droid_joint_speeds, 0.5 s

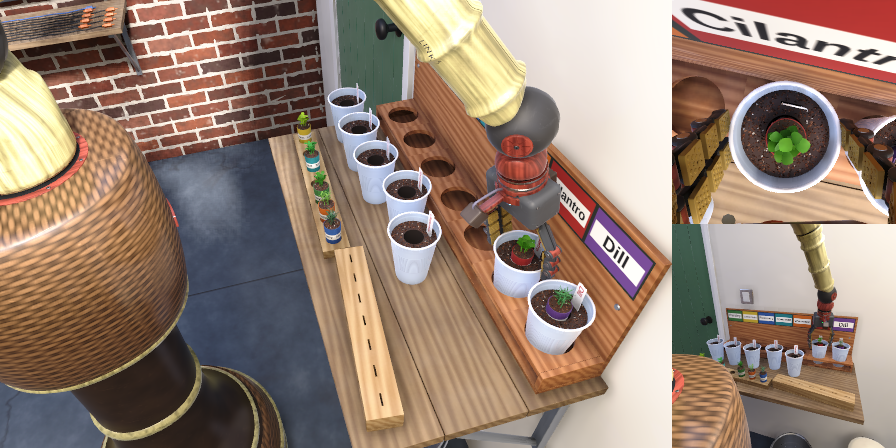R joints 37 44 31 63 18 29 -50, 661 -414 121, 26 -1 -96, -2 -100 0, 92. Torso joints 419. Base. Camera 168 -741 722, 32 64 -70, 86 -50 -6

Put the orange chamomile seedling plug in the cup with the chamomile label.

[-0.01, -0.21, -0.02, 0.13, -0.06, 0.10, 0.07, 0.30, 0.000, 0.000, 0.000, 0.000]
